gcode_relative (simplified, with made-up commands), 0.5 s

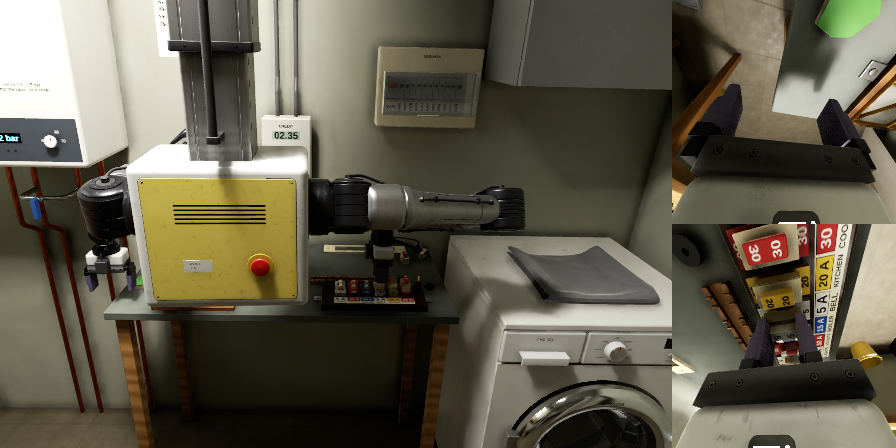R 333 -363 74, 0 0 -100, -100 4 0, 29. L 327 394 55, 0 0 -100, 0 -100 0, 94. Base. Camera -829 -147 698, 93 -7 -37, -6 -100 2

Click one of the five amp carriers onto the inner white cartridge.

T1 G91 G1 X-0.5 Y0.1 Z-7.2 A0.0 B0.0 C0.0 S19.7
